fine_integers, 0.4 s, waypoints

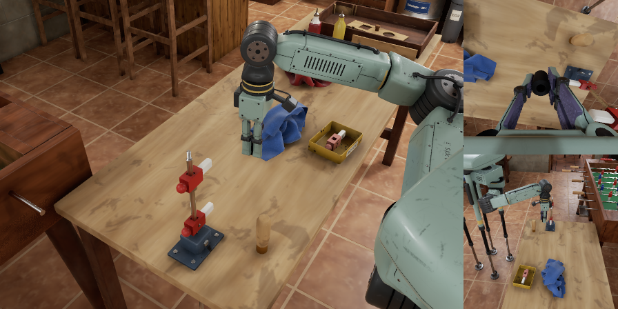R 674 -65 209, 0 0 -100, -54 84 0, 26. Base. Camera 96 417 806, 62 -45 -64, -58 -81 0
67403,-6532,20913,-8917,30116,-10,2578,0,0,0

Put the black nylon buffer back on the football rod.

67177,-5136,29913,-13313,28427,23,0,-67,-11,-5
